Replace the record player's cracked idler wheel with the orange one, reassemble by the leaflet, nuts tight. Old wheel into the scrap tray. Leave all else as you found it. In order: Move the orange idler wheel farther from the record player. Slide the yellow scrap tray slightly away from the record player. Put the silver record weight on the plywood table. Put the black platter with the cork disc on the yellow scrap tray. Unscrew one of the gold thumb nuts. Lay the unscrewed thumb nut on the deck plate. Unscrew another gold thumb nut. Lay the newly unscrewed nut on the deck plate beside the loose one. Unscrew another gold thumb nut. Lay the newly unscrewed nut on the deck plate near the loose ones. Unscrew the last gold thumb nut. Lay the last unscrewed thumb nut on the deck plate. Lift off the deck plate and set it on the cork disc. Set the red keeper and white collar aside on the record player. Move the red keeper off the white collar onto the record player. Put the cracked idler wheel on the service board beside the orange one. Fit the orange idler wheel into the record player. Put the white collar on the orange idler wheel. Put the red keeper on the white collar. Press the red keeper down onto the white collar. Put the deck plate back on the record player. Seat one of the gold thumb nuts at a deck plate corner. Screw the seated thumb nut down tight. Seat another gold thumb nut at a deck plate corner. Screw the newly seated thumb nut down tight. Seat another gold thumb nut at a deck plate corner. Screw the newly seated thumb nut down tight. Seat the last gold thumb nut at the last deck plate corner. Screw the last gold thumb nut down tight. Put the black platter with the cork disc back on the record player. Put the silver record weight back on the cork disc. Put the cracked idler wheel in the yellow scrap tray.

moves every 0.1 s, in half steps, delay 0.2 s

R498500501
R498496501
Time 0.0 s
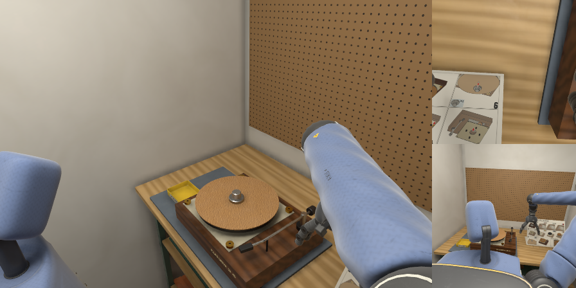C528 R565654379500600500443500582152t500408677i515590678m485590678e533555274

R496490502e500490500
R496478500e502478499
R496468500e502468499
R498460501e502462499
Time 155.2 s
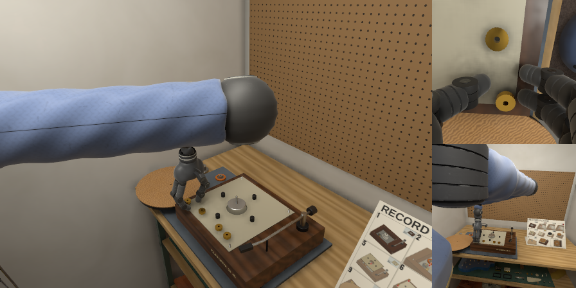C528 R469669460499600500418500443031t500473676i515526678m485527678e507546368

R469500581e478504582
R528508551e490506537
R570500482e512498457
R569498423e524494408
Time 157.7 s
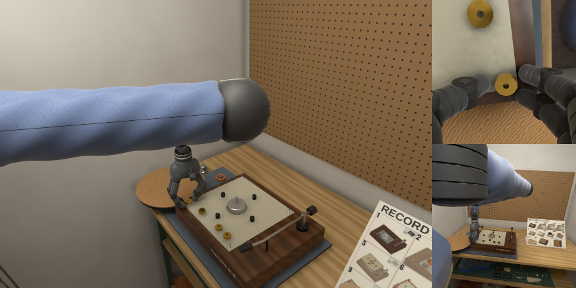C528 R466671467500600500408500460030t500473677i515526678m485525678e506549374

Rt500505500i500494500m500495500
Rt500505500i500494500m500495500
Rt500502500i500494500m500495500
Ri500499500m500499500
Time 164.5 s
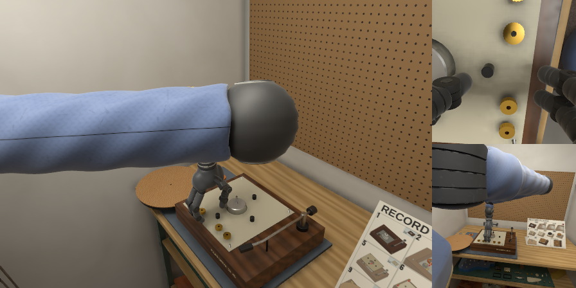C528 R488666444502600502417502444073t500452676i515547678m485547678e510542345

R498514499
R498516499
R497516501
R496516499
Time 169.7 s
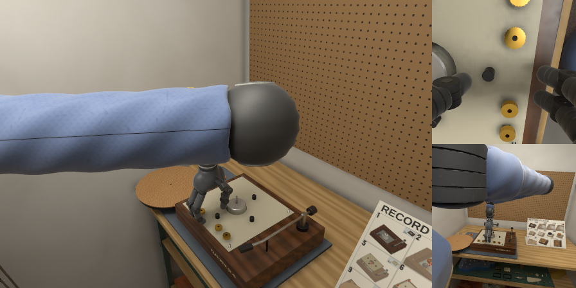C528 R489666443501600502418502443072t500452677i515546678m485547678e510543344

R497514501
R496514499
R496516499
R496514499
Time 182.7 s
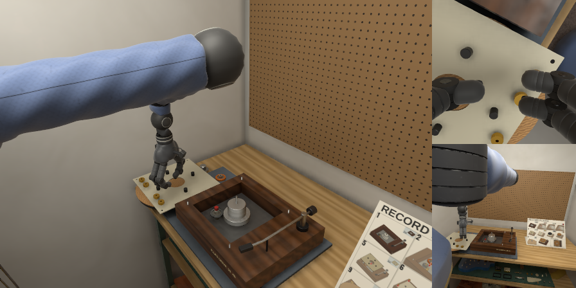C528 R450663484500600500449500414034t500470658i515526660m485526660e497531399

R566500460501464498500t500501499i500497499m500496499e517480446
R565500462501464498500t500508496i500491497m500491497
R566500460498464499500t500501500i500499500m500499500
R567500461498466499500t500499502i500503502m500503502
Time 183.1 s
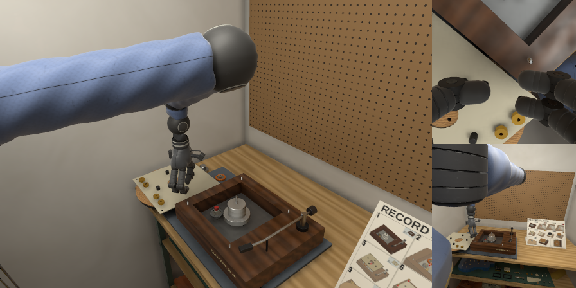C528 R465664476499600501473500404026t500475658i515523659m485523659e502528387

R567504461500466500500
R567504461501466498500m500503501
R555510465501468498500i500501500
R538520475501474498500e505498479
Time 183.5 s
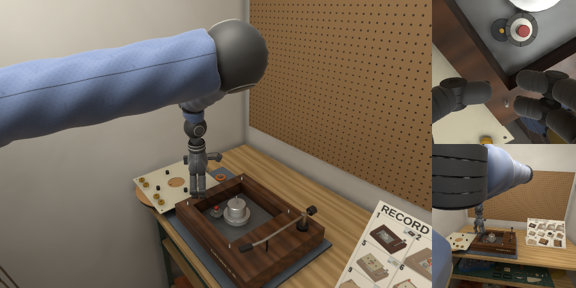C528 R480664467499600500500500400023t500476658i515522660m485522660e505526376

R525534485
R511538495498496499500
R499540497
R498534499
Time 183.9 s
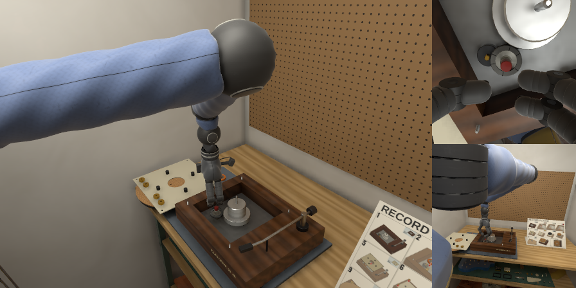C528 R490669462500600501518501402025t500476659i515523660m485523660e506526370

R497520498
hold
hold
hold
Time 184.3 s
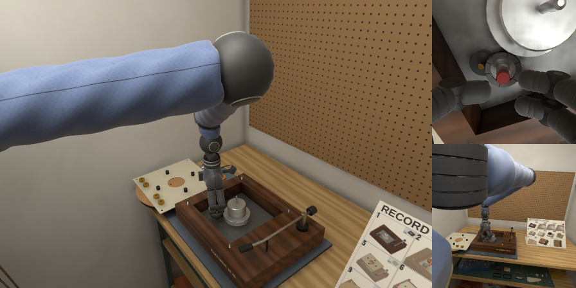C528 R490676461500600500518500402025t500475659i515523660m485523660e506531372

R497512501502500501500t500505500i500496500m500496500
R497524501i500495500m500495500
R496528502502500501500t500505500i500495500
R496524502t500503500i500495500m500495500
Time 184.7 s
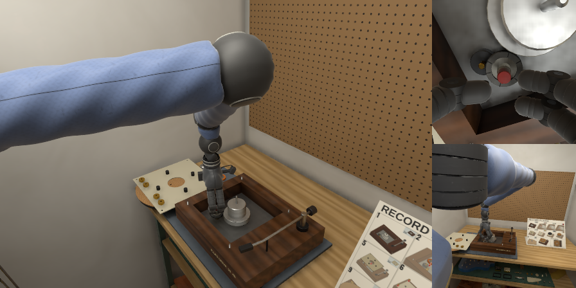C528 R490676461500600500518500402024t500476659i515522660m485522660e506531372

R497516501t500503500i500495500m500495500
Rt500503500i500495500m500495500
Rt500503500i500501500m500495500
Rt500504500m500495500
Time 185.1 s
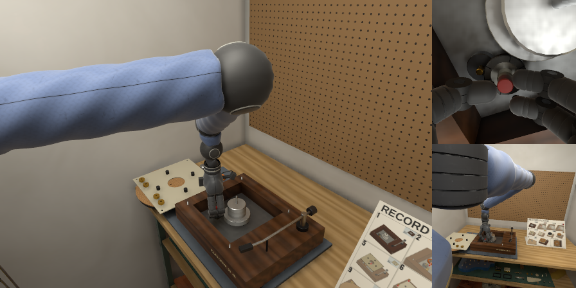C528 R490682462499600501518501402012t500482659i515517660m485516660e506535373

Rt500499500m500495500
Rm500495500
Rt500503498i500496499m500499499
Rt500509495i500492497m500496497
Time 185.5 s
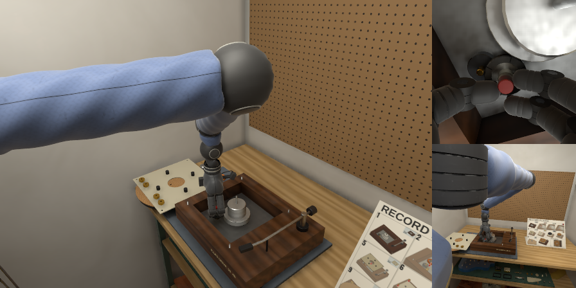C528 R490682462499600501518501402007t500484659i515518660m485510660e506535373

Rt500514492i500488494m500492494
Rm500493495
Rt500512493i500488494m500494497
Rt500512493i500486494
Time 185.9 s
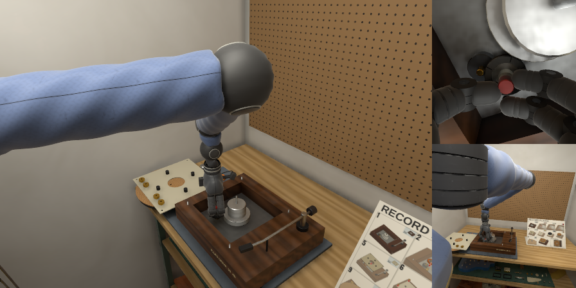C528 R490682462499600501518501402002t500486658i515516660m485505657e506535373

Rt500514492i500485493m500496499
hold
Rt500515491i500483492m500496498
Rm500496498
R497494498
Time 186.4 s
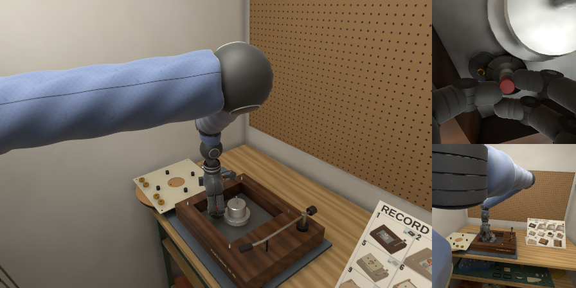C528 R490681462499600501518501402000t500488658i515517661m485500655e506535373

R497488498
R497484498t500516490i500482490m500495497
R498482496
R498484496
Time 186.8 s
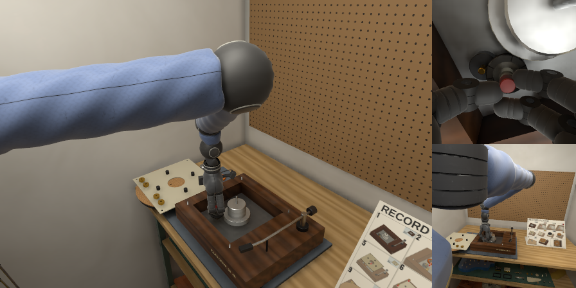C528 R490680462499600501518501402000t500488659i515517662m485500656e506534373

R497484498
R497482501
R497480501t500514491i500480489
R497486501
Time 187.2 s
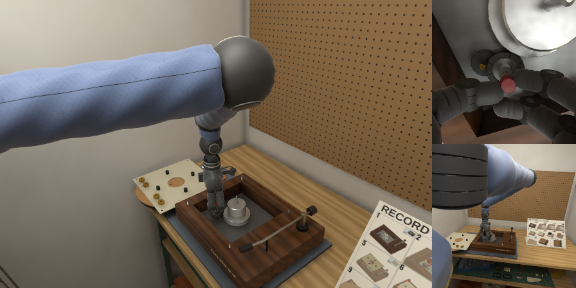C528 R490676462499600501518501402000t500489658i515518662m485500656e506532371

R497494501
hold
hold
R482494488e502494489
R466488475
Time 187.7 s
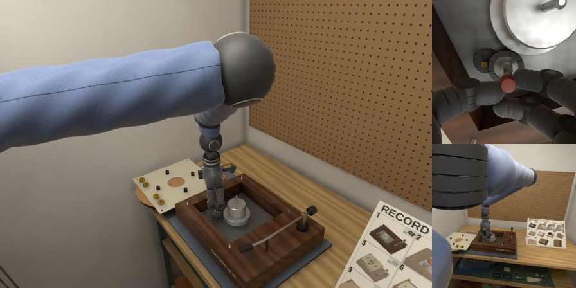C528 R490674462499600501518501402000t500489658i515518662m485500656e507531371

R455490467e508516467
R450498464e511528459
R448502460i500479488
R448500462
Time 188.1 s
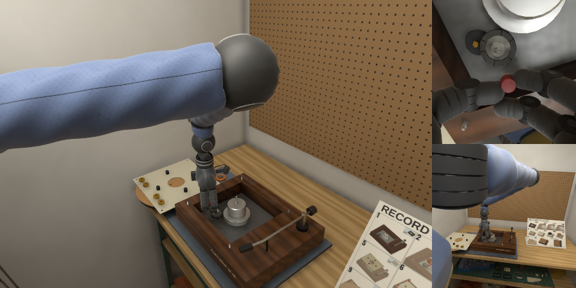C528 R483672456499600501518501402000t500489658i515518662m485500656e507531367

R455502467
R460504473
R475510483
R490514493
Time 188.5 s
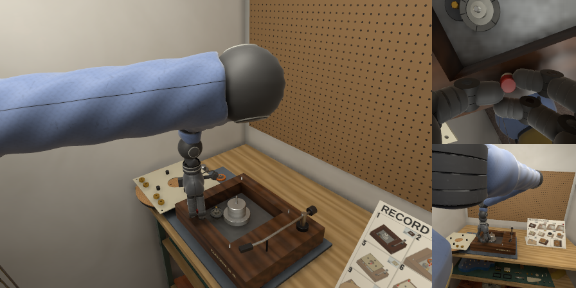C528 R473673449499600501518501402000t500489658i515518662m485500656e509534361

R496516499
R497514501
hold
hold
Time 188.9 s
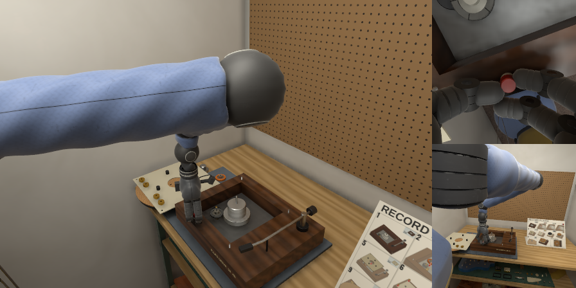C528 R471676447499600501518501402000t500489658i515518662m485500656e509536361

hold
R496502499t500507496i500489494m500497498
Rt500499500i500499500m500499500
Rt500498500i500501500m500502500
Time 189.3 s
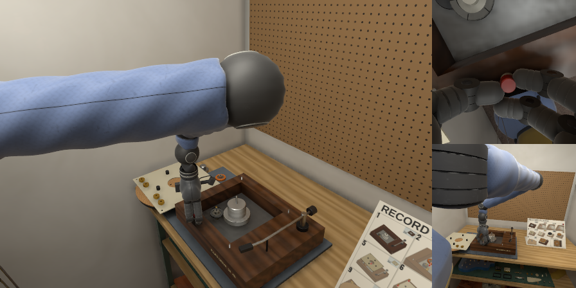C528 R472676447499600501518501402000t500489658i515518662m485500656e509536361

Rt500497500i500503500m500503500
Rt500497500i500504500m500505500
R498498499t500493500i500507499m500513502
R498494499t500490500i500509499m500518503
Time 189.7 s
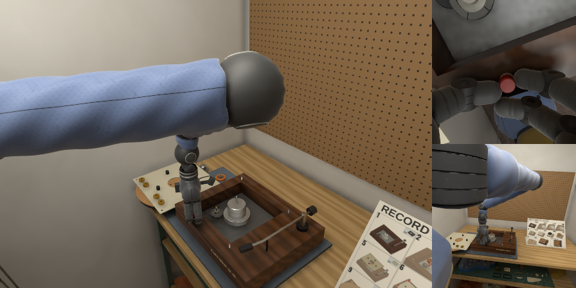C528 R471676447499600501518501402003t500486659i515520662m485502656e509536361

R497488501i500505499m500516503
R497478501i500499499m500510502
R498472499498500499500i500496499m500505501e498476503
R498480499e499484502
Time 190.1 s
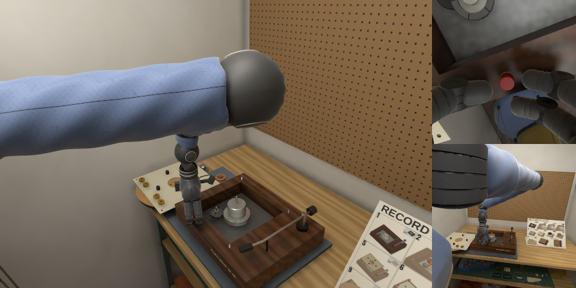C528 R471675447499600501518501402025t500476659i515527661m485519659e509536361

Re500494500
hold
hold
R498506499t500505500i500495500m500496501
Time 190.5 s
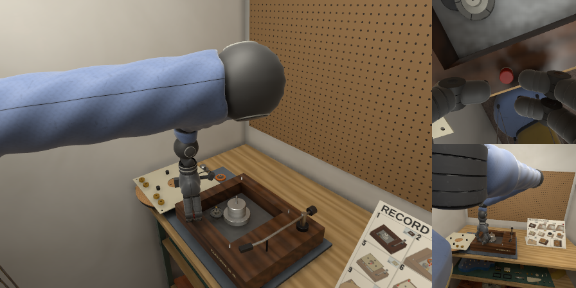C528 R472671447499600500518500402025t500475659i515524660m485522660e509533361

R498512499t500506500
R499516497i500495500m500495500
R499514497t500503500i500495500m500495500
R498508499t500503500i500495500m500495500
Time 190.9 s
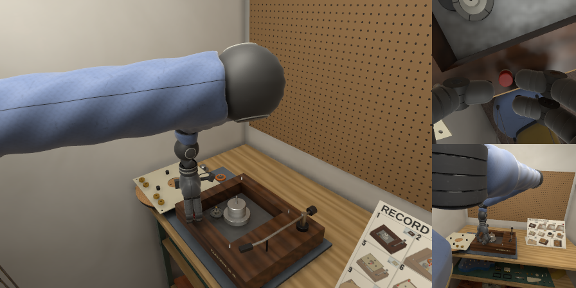C528 R472673447499600500518500402017t500480659i515520660m485519661e509533361

Rt500503500i500495500m500495500
Rt500504500i500495500m500495500
Rt500504500i500495500m500495500
Rt500499500i500500499m500495500
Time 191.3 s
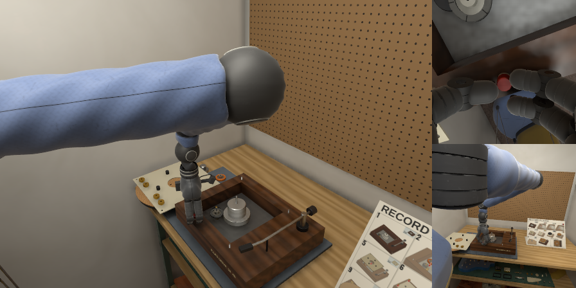C528 R472675447499600500518500402009t500483659i515514661m485514660e509534361

Rt500500499i500498499m500499500
Rt500502498i500496498m500499499
Rt500505497i500495498m500499498
Rm500498498
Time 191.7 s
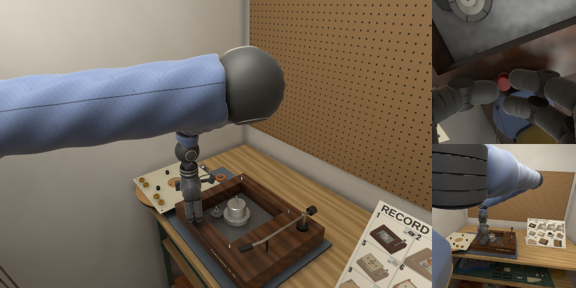C528 R472675447499600500518500402006t500483659i515514661m485509660e509534361

R498500499
R503496492t500505498i500494497m500498499
R508490484
R519492472i500493497
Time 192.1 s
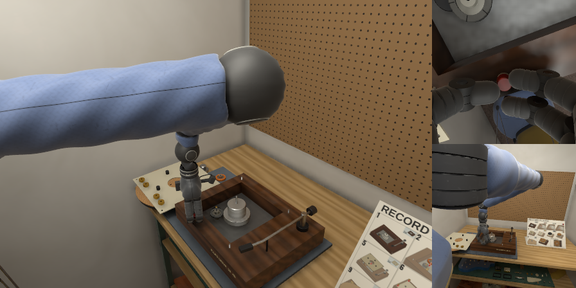C528 R472674447499600500518500402004t500484658i515514661m485508658e509534361

R529498461
R534500458
R534500458
R526504465e503514453
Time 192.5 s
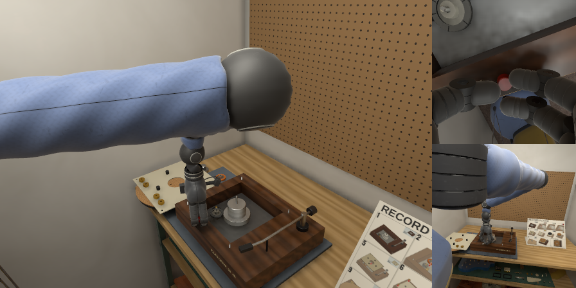C528 R477673440499600500518500402003t500485658i515514662m485507658e509534354

R517510475e503528461
R509514487e501528481
R502514497
R497510501
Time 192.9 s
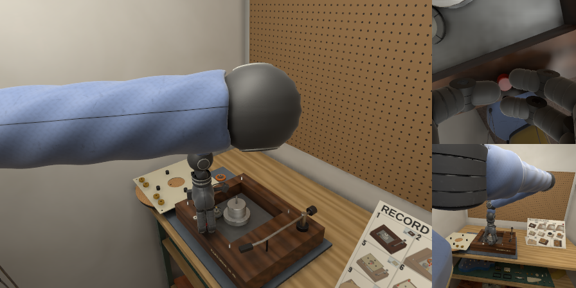C528 R483675433499600500518500402003t500485658i515514662m485507658e510537343

hold
hold
Rt500502499i500496498
Rt500501500i500499500
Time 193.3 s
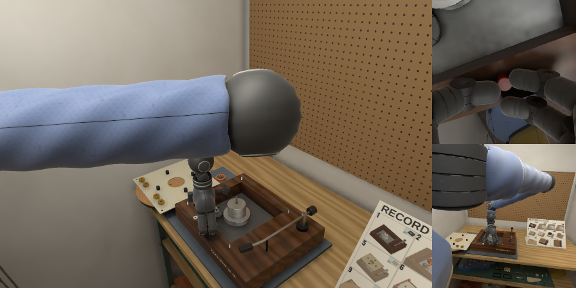C528 R483676433499600500518500402003t500485658i515514661m485507658e510539343

Rt500498500i500502500m500502500
Rt500497500i500503500m500503500
Rt500496500i500505500m500505500
Rt500492500i500508500m500511501
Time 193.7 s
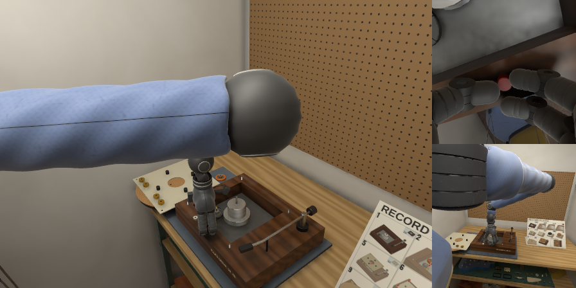C528 R483676433499600500518500402005t500484659i515515661m485508658e510539343

Ri500507499m500512501
Rm500510502
Ri500502499m500506501
Rm500503501
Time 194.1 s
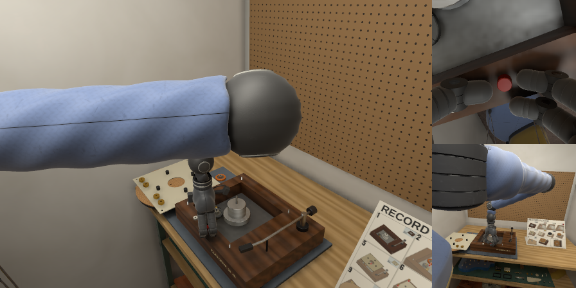C528 R483676433499600500518500402022t500476659i515522661m485518659e510539343

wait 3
R498498499
R498494499
R497490501
R499486512
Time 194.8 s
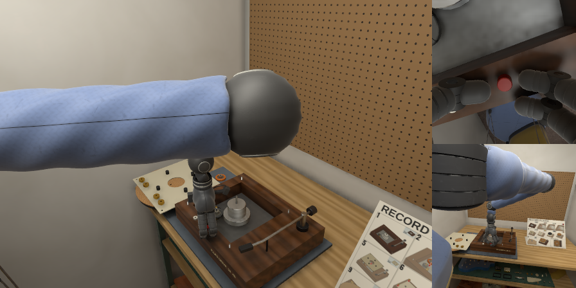C528 R483676433499600500518500402025t500475659i515523660m485522660e510539343

R504484529
R507486546
R509494557
R512498561
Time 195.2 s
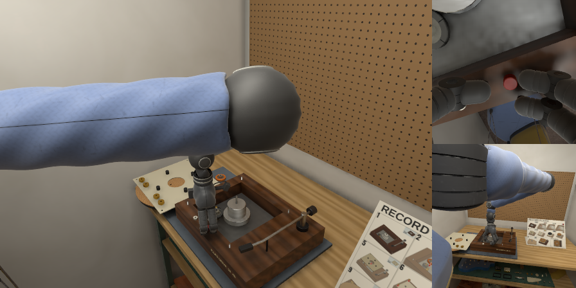C528 R484673436499600500518501402025t500475659i515524660m485522660e510537344

R512500561e495494557
R512500561e495496554
R513498562
R510506553
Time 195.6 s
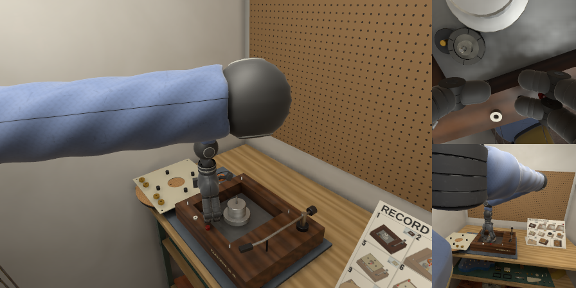C528 R487673449499600500518500402025t500475659i515524660m485522660e509537356

R506518541
R503530524
R500532510
R497526501
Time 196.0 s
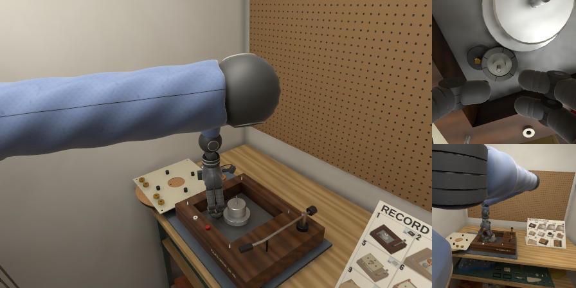C528 R490674460499600500518500402025t500475659i515524660m485522660e508538367

hold
hold
R498500499
hold
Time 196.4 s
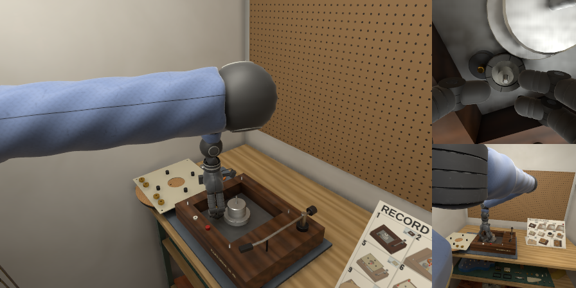C528 R490680462499600500518500402025t500475659i515524660m485522660e507541369

hold
R498506499t500505500i500496500m500496500
R498514499t500506500i500495500m500495500
R500516500i500495500m500495500
R500514500t500503500i500495500m500495500
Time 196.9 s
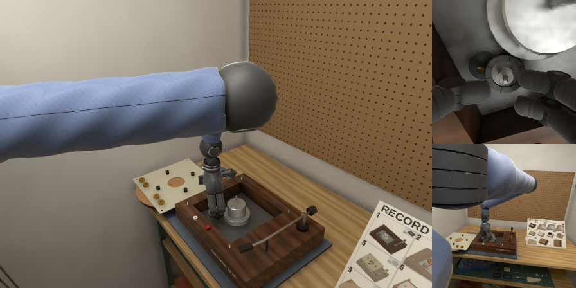C528 R490680462499600500518500402024t500476659i515523660m485522660e507542369

R498508499t500502500i500495500m500495500
Rt500503500i500495500m500495500
Rt500503500i500495500m500495500
Rt500504500i500495500m500495500
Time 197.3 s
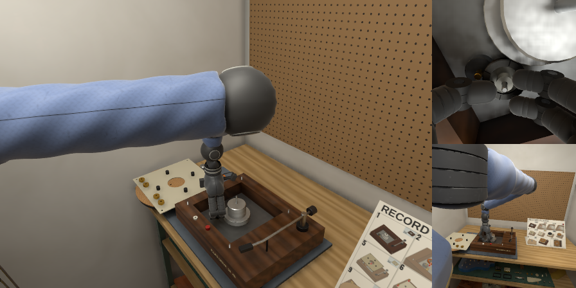C528 R491683461499600500518500402012t500481659i515517660m485516660e507544369

Rt500499500i500500499m500495500
Rt500500499i500498499m500498500
Rt500502498i500496498m500500499
Rt500505497i500495497m500499498
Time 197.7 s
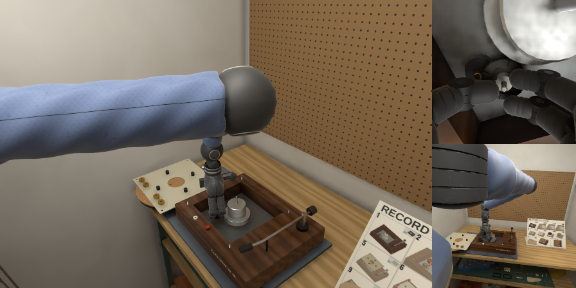C528 R491683461499600500518500402007t500483659i515515661m485510660e507543369

Rt500506497i500493497m500497498
hold
R497492501t500506497
R497484501i500492496
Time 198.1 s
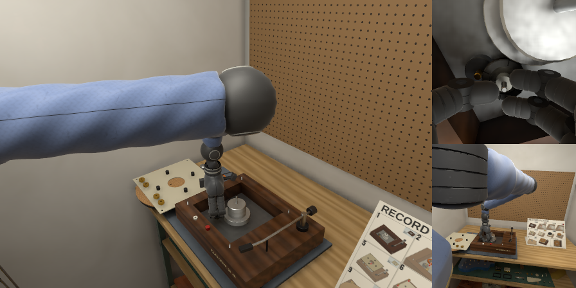C528 R491683461499600500518500402006t500483658i515515661m485508659e507543369

R497478501i500491496m500499500
R496478499
R497478501e501484498
R497478501e501480498
